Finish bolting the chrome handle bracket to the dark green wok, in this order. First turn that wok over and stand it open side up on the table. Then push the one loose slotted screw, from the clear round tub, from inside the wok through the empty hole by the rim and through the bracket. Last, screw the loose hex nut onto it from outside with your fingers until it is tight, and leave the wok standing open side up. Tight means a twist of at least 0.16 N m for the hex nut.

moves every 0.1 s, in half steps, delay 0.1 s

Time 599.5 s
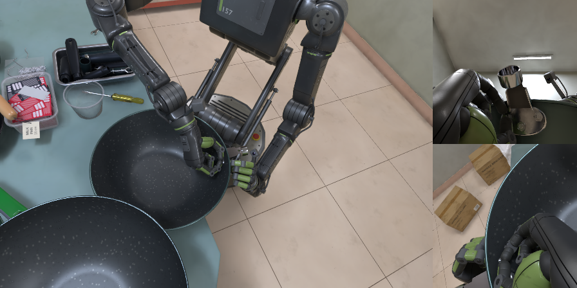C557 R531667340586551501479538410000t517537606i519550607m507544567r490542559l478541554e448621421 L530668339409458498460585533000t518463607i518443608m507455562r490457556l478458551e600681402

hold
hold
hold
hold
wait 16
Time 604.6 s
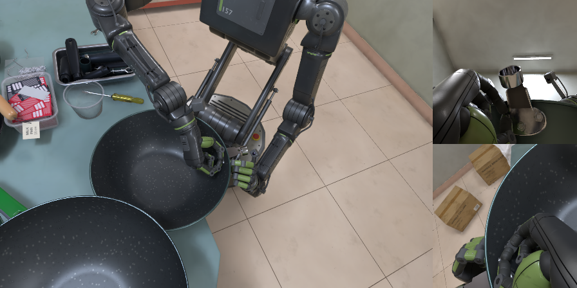C557 R531666340586551501479538410000t517538606i519550607m507544567r490542559l478541554e448621422 L530668339409458498459585533000t518463607i519443608m507455562r490457556l478458551e600681402

hold
Rt501504499
hold
Lt503478484i504520485
Rt501503499i500501500 Lt501489494i502510494
Rt500499499i499505500m500500502r500499503l501499502 Lt500501500i500499500
Rt500496500i499510501m500498504r500498504l500499503 Lt500503500i500497500
Rt500495500i499509501m499500507r500498504 Lt500504500i499496500
Rr500499503l500500502 Lm500500501
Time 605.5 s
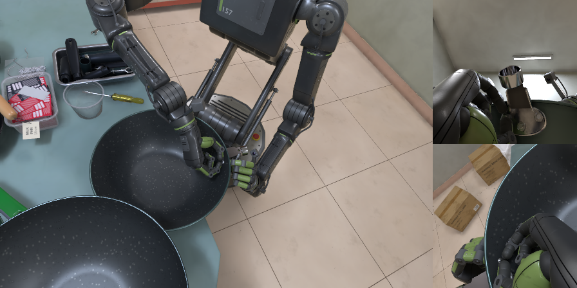C557 R531667340586551501479538410000t517536606i519557607m507542570r490540562l478540556e448621422 L530668339409458498460585533002t518465607i519441608m507455562r490457556l478458551e600681402

Rm500501503r500500502l500500502 Lm500501505r500501502l500500503
Rr500500502 Lt500500499m500501506r500502506l501502505
Rl500500502 Li500501499m500500506r500502504l501503505
Rr500501501 Lm500500506r500502506l501502504
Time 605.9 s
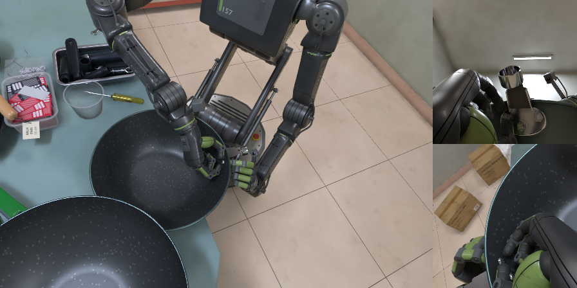C557 R531667340586551501479538410004t517533606i518561608m506543574r490540565l478540558e448621421 L530668340409458498459585533004t518467607i518439608m507456568r490459560l478459555e600681402

R502498499l501499501 Lm500500502r500501505l500501504
L498496501508504501500m500500502l500500502
R503498500 L498496501521512502500m500500502r500500502l500500502
L500498503528516501500r500500501
